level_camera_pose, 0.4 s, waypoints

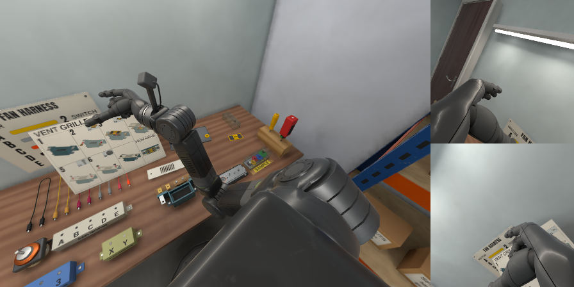R -302 211 320, -97 9 -22, -22 -7 97, 72, tips 15 -12 123, 15 105 124, 6 44 74, -10 40 66, -22 39 61. L -508 49 50, -33 28 90, 92 32 24, 96, tips 15 12 123, 21 -106 124, 4 -106 125, -13 -107 122, -28 -104 102. Base. Head -42 47. Camera 639, 1 74 68, 100 -1 0
R425553330403509478478493597072t500500500i500500500m500500500r500500500l500500500 L373512262467528590592532524096t500500500i500500500m500500500r500500500l500500500 B500500500 E500500

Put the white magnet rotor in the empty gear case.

R427559334403514480479494597053t500512501i500483501r499500500l501500499
